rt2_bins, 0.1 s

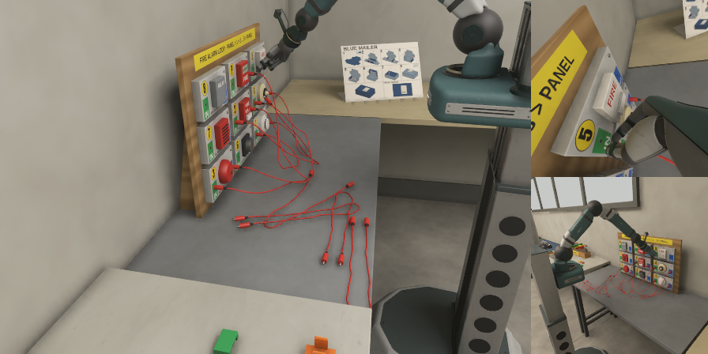R 725 -142 1133, 73 42 -53, 9 -84 -54, 0, tips 15 37 125, 16 57 126, 7 43 72. Base. Camera 155 1236 1442, 34 -83 -45, -93 -36 -4

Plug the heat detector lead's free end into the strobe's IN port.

0 129 128 128 128 131 130 255 128 128 128 128 128 128 128 128 129 128 128 128
